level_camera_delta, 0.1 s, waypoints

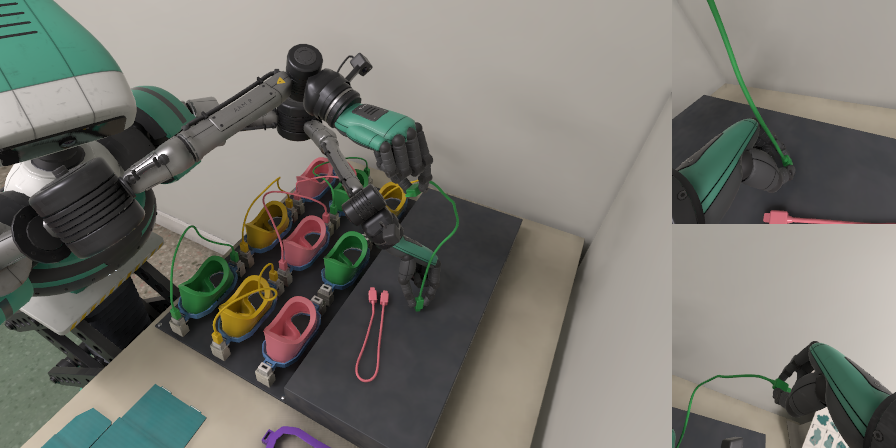R 111 397 518, 40 87 -30, 67 -50 -54, 3, tips 16 34 123, 16 60 125, 7 45 63, -10 43 56, -22 42 51. L 163 711 559, 3 90 -44, -98 -6 -20, 3, tips 15 -34 124, 16 -60 126, 6 -44 72, -10 -40 63, -21 -39 57. Base. Camera 740, 0 67 74, 100 0 0

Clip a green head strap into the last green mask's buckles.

R496508502501499501497t502512496i501489497m500500500r500500500l500500500 L507480519500500500497t501488497i502511496m500500496r500500496l501500497 B501500500
